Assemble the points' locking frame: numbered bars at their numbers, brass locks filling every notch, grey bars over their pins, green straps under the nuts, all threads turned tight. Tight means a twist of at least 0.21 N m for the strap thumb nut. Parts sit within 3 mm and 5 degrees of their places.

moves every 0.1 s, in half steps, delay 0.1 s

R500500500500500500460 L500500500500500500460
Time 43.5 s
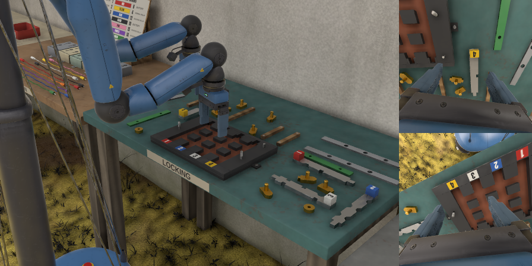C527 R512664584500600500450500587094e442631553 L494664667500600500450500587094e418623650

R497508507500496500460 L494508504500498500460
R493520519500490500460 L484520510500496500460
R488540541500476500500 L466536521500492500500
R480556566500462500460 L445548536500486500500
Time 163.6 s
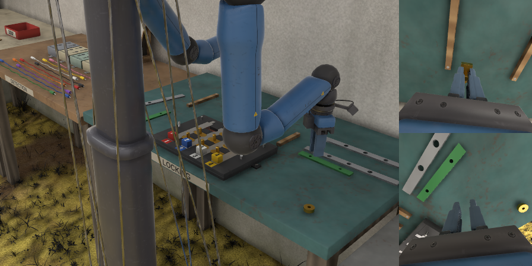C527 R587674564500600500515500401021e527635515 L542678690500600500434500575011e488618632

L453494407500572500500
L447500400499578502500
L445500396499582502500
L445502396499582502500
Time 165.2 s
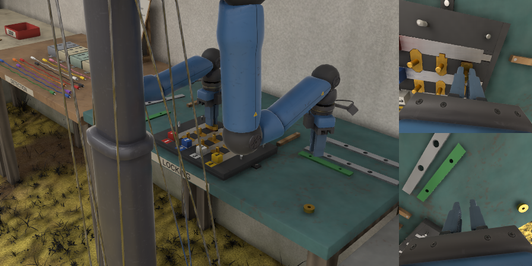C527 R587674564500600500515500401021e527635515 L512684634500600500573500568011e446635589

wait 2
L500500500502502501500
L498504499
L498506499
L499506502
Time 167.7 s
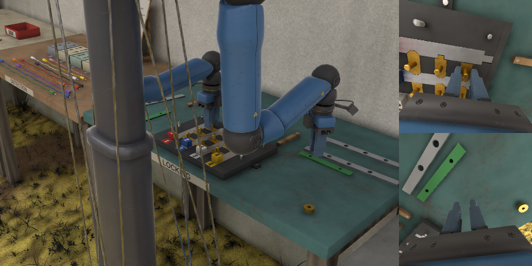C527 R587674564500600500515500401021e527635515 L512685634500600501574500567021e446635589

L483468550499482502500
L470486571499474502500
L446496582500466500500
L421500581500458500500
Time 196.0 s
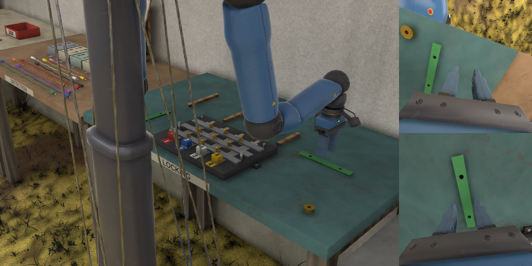C527 R600686582500600500427500432038e541632529 L425675672500600499422500563031e449635599

R500532500
R500526500
R500518500498500499462
R500510500
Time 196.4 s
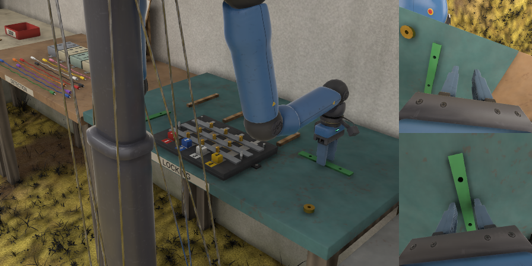C527 R601692582499600500427500432038e541632529 L425675672500600499422500563031e449635599

R500506500
hold
hold
hold
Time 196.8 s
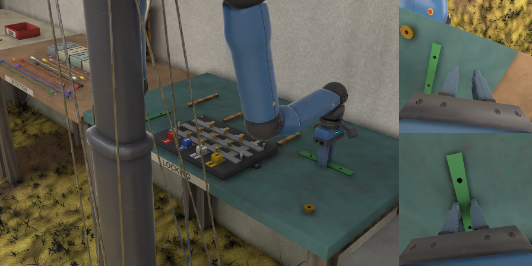C527 R601694582500600500427500432024e542632529 L425675672500600499422500563031e449635599

hold
hold
R498486499
R498470499
R497448500502498501500
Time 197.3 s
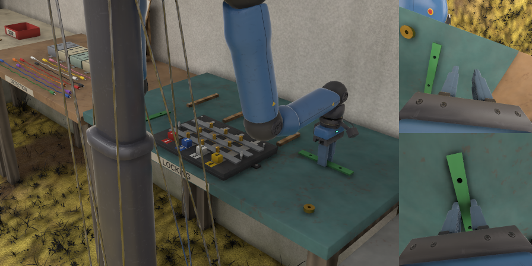C527 R600692582500600499427499432023e541632529 L425675672500600499422500563031e449635599

R489432501500490500500
R471434505500474500500
R447446509500456500500
R419470513500434500500
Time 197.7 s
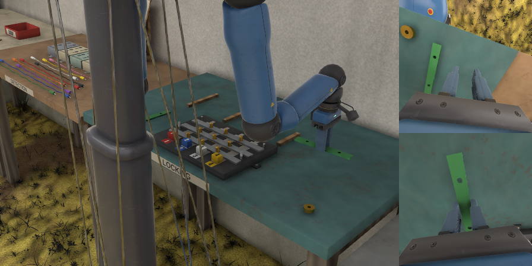C527 R596679583500600500437500422023e540633528 L426675672500600499422500563031e449635599

R396490515500418500500
R384498515502410501500
R378498516502408501500
R378498516499408502500
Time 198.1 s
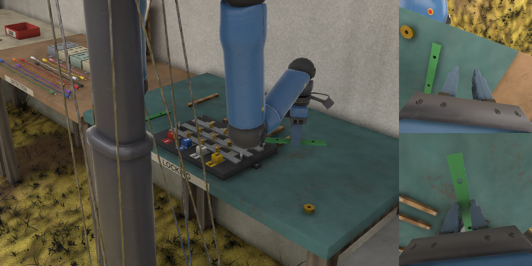C527 R572676586500600500496500400023e530635522 L425675672500600499422500563031e449635599

R385500517499410502500
R405504514500422503500
R426506510500438503500
R451512507502460501500
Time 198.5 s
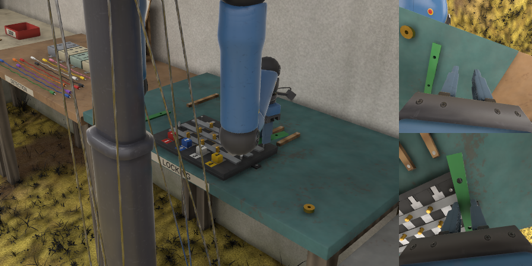C527 R549677589500600499556499417023e525635515 L425675672500600499422500563031e449635599

R475516503502478501500
R492510501
R499502502500498500500
hold
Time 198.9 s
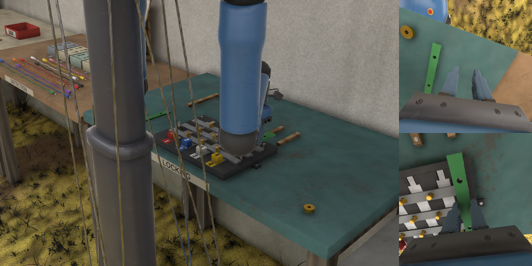C527 R544679590500600500568500427023e525635513 L425675672500600499422500563031e449635599

hold
R500504500
R500508500
R500510500
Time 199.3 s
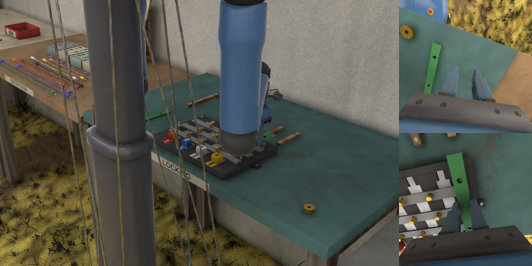C527 R544680590500600500568500427023e525635514 L425675672500600499422500563031e449635599

R500510500
R498512499
R500516500
R500514500
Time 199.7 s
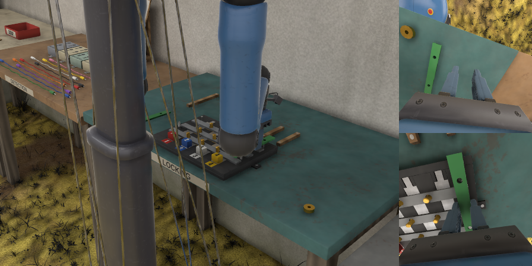C527 R544683590500600500568500427023e525635513 L425675672500600499422500563031e449635599

R500510500
R500508500
R500508500500500500510
R500506500501500498508
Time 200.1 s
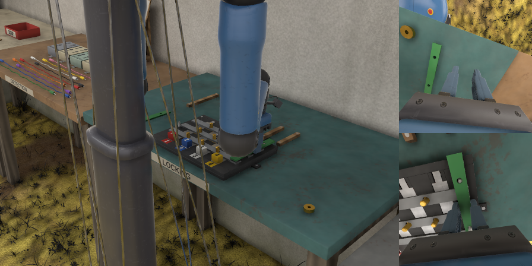C527 R544686590500600500568500427023e525635513 L425675672500600499422500563031e449635599

R500502500
R500502500
hold
hold
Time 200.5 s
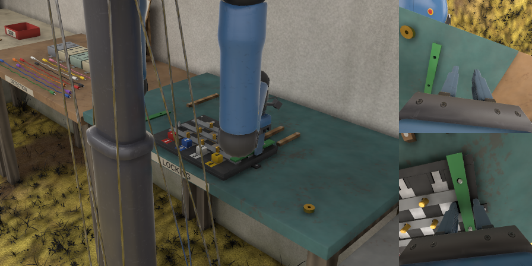C527 R544687590501600500568500427031e524635512 L425675672500600499422500563031e449635599

hold
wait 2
R500486500 L511510499502502501507
R501470498 L527520495502504501500
R512454491499504502500 L550516491500508500500
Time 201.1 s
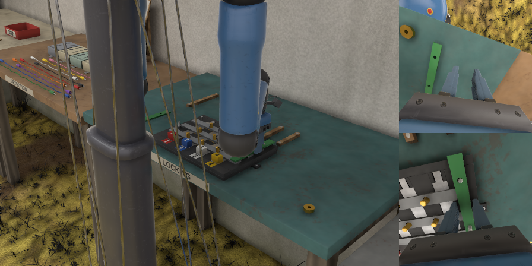C527 R544685590501600500568500427031e524635512 L427676672499600500423500564031e450635598

R527444485499510502500 L571506490501512498500
R549458480500518500500 L587502490501514498500
R571480472500526500500 L591504490500516500500
R589492458500536500500 L577514489500514500500
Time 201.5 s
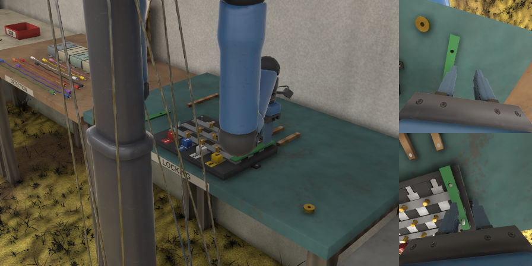C527 R552675586500600500560500420031e525635513 L444678670499600500429500571038e451635593

R599498445500544500500 L555526488501510498500
R597500434498546499500 L530528491
R591500429498544499500 L511522496
R579500438498538499500 L503512500
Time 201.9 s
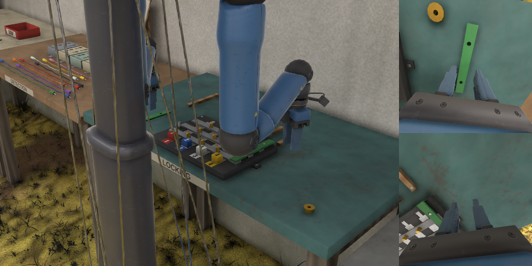C527 R574675574500600500531501405031e525635513 L454683668500600501434499575038e451635589

R565502452498530499500 L500504500
R546502467498520499500
R528500481498510499500
R513500493498504499500
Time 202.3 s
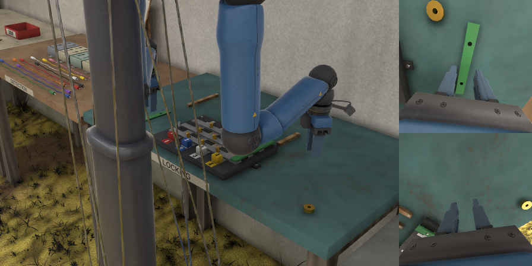C527 R586675564499600500512500401031e526635515 L454684668500600501434499575038e451635588

R504500498
hold
hold
L500512500
L500524497
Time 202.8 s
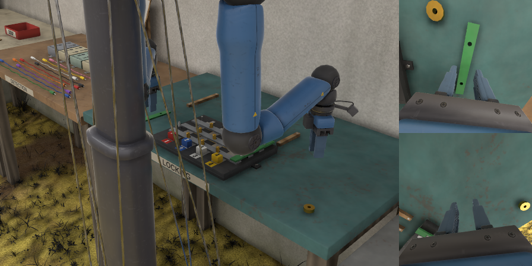C527 R587675564500600500511500401031e527635515 L454684668500600501434499575038e451635588

L500532497
L500532500
L501528498
L500520500500502500462
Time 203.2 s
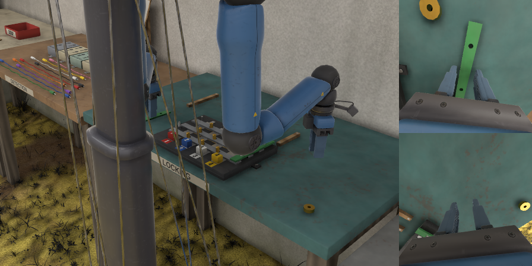C527 R587675564500600500511500401031e527635515 L454691668500600501434500575038e451635588

L500510500
L500504500
hold
hold
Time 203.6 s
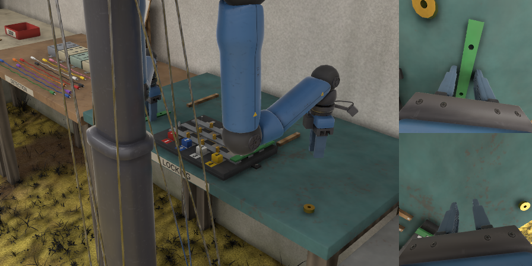C527 R587675564500600500511500401031e527635515 L454694668500600501434500575038e451635588

hold
hold
hold
L498486499
L500470500
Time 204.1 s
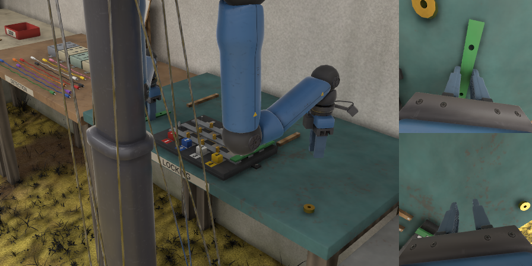C527 R587675564500600500511500401031e527635515 L454694668500600500434500575024e451635588

L503448500
L507432498
L521434493
L538448487497498500500
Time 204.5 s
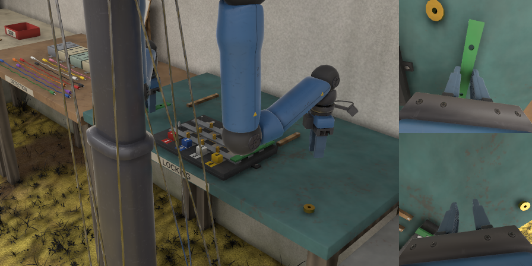C527 R587675564500600500511500401031e527635515 L455684668500600501434499575024e451635588

L560470479
L576490471500498500500
L587498457
L594500444500498497500
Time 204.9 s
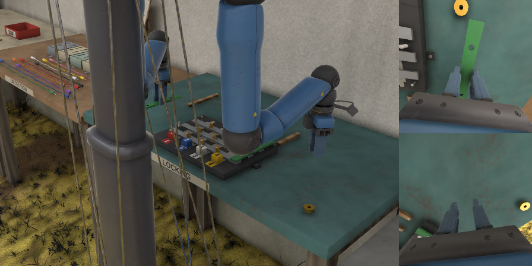C527 R587675564500600500511500401031e527635515 L467676663499600500433499574024e450635587

L589500438500498497500
L579500435
L562502444498498499500
L545506456
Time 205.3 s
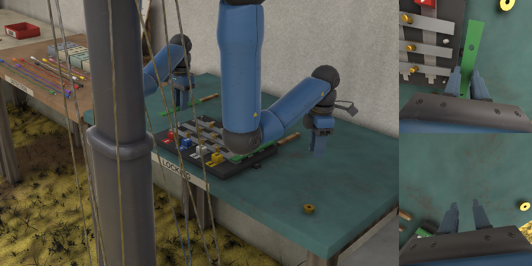C527 R587675564500600500511500401031e527635515 L487677650499600500432499574024e446635584

L527512473
L512516484
L505510494
hold
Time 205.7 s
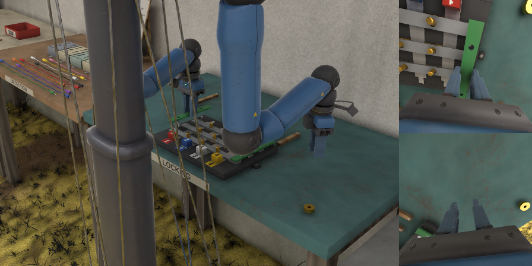C527 R587675564500600500511500401031e527635515 L494679644500600500432500573024e444634583

hold
L501504498
L501508498
L501508498
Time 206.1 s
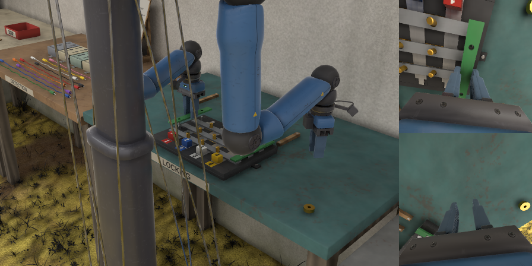C527 R587675564500600500511500401031e527635515 L494681643500600499432500573024e443634583

L500510500
L500514500
L500516500501500498500
L500514500
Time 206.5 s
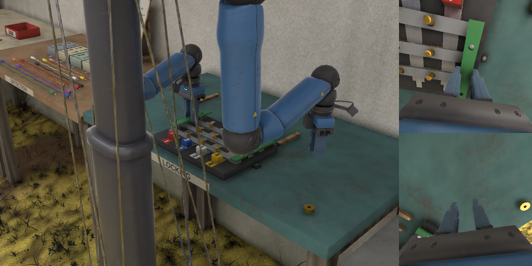C527 R587675564500600500511500401031e527635515 L494684643500600499432500573024e443634583

L500510500
L500508500
L500512500499500502510
L500510500499500502508
